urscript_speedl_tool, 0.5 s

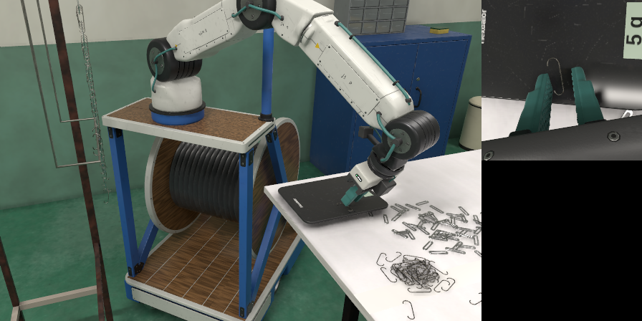R 253 488 825, -29 86 42, 82 0 57, 22. Camera 535, 0 43 90, 100 0 0

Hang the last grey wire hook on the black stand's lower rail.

speedl(in_tool([-0.004, -0.013, -0.002, -0.02, -0.02, 0.03]), a=5)
rq_move(204)
